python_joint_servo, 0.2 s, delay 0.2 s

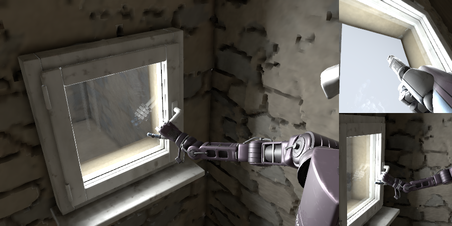R joints 19 51 -16 57 -113 -34 120, 571 -577 1228, 63 -77 -9, 59 40 71, 0, tips 59 78 67, 19 36 50, 5 33 43, -10 32 40, -23 33 56. Torso joints 927. Camera 319 523 1898, 16 -87 -47, -99 -17 -2
arm.servo_j([0.339, 0.896, -0.282, 0.990, -1.980, -0.596, 2.094])
arm.gripper.move(0.000)
arm.move_thumb(0.059, 0.078, 0.067)
arm.move_index(0.019, 0.036, 0.050)
arm.move_middle(0.005, 0.033, 0.043)
arm.move_ring(-0.010, 0.032, 0.040)
arm.move_little(-0.023, 0.033, 0.056)
torso.move(0.927)

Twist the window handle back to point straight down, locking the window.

arm.servo_j([0.264, 1.012, -0.357, 0.956, -2.074, -0.556, 2.045])
arm.move_thumb(0.054, 0.081, 0.067)
arm.move_index(0.019, 0.036, 0.047)
arm.move_middle(0.004, 0.036, 0.044)
arm.move_ring(-0.010, 0.034, 0.039)
arm.move_little(-0.023, 0.034, 0.053)
